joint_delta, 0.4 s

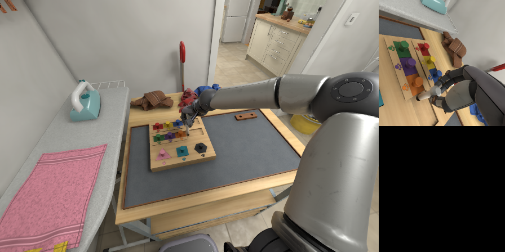R joints 140 33 29 104 -66 -25 24, 546 -103 960, -2 2 -100, 90 43 -1, 14, tips 12 25 104, 20 53 105, 4 51 105, -8 35 47. Torso joints 728. Base. Head -12 47. Camera 129 -19 1401, 67 -15 -73, -21 -98 0

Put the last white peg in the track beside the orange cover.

R492496494498495512503486t501514496i499493498m500493497r500500500 B500500500
